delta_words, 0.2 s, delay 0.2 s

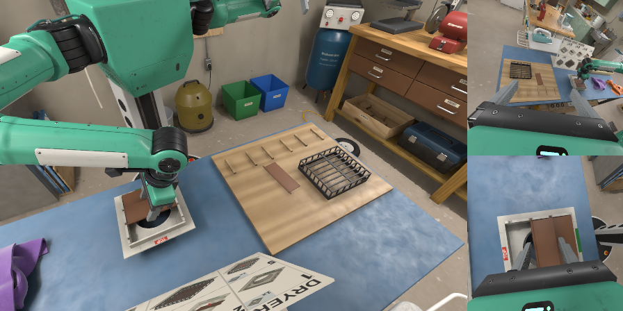R -209 495 317, -42 91 -2, -45 -18 88, 55. L 162 155 794, 6 51 -86, -96 -21 -19, 110. Camera 1430, 1 71 71, 100 -1 0

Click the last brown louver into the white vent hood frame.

R right 24 up 36 away 5 tipnear 1 ccw 7 open 21 L right 0 tipaway 0
